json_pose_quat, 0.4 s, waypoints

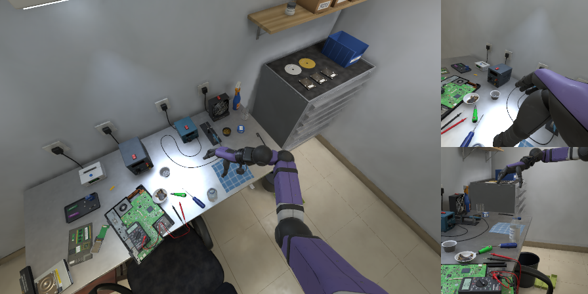R 342 -370 305, 38 33 -86, 87 -43 22, 93, tips 15 -10 122, 21 103 119, 4 105 123, -13 105 119, -28 102 98. Base. Camera 220 -64 1029, 15 -49 -86, -96 -29 0
{"arm": {"position": [0.342, -0.370, 0.305], "rotation": [0.035, -0.806, -0.531, -0.260], "gripper": 0.093, "thumb": [0.015, -0.010, 0.122], "index": [0.021, 0.103, 0.119], "middle": [0.004, 0.105, 0.123], "ring": [-0.013, 0.105, 0.119], "little": [-0.028, 0.102, 0.098]}, "base": [0.000, 0.000, 0.000]}

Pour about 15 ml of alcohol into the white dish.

{"arm": {"position": [0.324, -0.353, 0.299], "rotation": [0.043, -0.826, -0.393, -0.401]}}
